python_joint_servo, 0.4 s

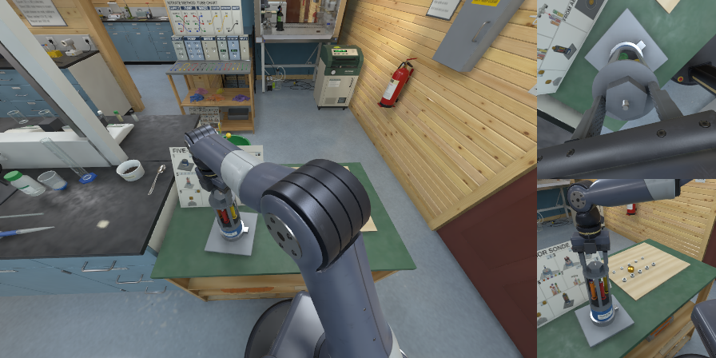R joints -73 42 58 0 80 73, 222 526 283, 0 0 -100, -1 -100 0, 60. Torso joints 551. Base. Head 33 49. Camera 6 198 774, 56 36 -75, 54 -84 0
arm.servo_j([-1.273, 0.737, 1.013, -0.004, 1.388, 1.280])
arm.gripper.move(0.060)
torso.move(0.551)
base.move(0.000, 0.000, 0.000)
head.move(0.572, 0.847)

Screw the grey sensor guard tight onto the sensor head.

arm.servo_j([-1.272, 0.742, 1.005, -0.001, 1.397, 0.411])
head.move(0.570, 0.847)
